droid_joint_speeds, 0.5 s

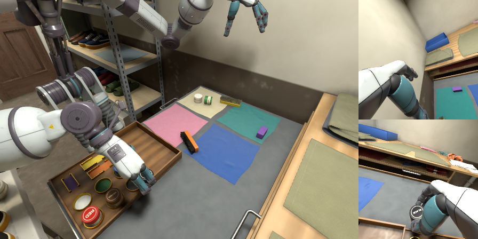R joints 23 49 -36 127 11 -73 82, 547 -204 120, 11 26 -96, 92 -39 0, 42, tips 21 25 153, 29 88 154, 5 87 154. L joints 35 44 5 125 32 -96 29, 634 427 419, 17 4 -98, -96 -22 -18, 119, tips 21 14 152, 30 -130 154, 6 -130 154. Torso joints 527. Base. Camera 804 -412 606, -39 66 -64, 87 50 -2

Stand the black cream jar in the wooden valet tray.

[-0.62, 0.07, 0.26, 0.09, -0.39, 0.57, 0.55, 0.77, 0.000, 0.000, 0.000, 0.000, 0.000, 0.000, 0.000, 0.000, 0.000, 0.01, 0.00, 0.00, 0.00, 0.00, 0.00, 0.00, 0.00, 0.000, 0.000, 0.000, 0.000, 0.000, 0.000, 0.000, 0.000, 0.000, -0.002, 0.000, 0.000, 0.000]
